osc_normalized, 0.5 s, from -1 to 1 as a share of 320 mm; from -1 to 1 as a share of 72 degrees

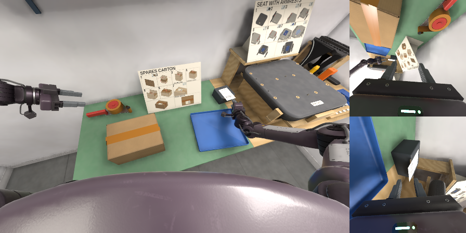R 641 -409 850, 92 -17 -35, 38 15 91, 33. L 475 429 1084, 44 -63 -64, 82 57 0, 60. Base. Head 0 57. Camera 125 1 1488, 54 0 -84, 0 -100 0

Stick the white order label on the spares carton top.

[0.053, -0.001, -0.017, 0.010, -0.027, 0.000, 0.40, -0.001, 0.000, 0.001, 0.000, 0.000, 0.000, -0.09, 0.000, 0.000, 0.000, 0.000, 0.000]
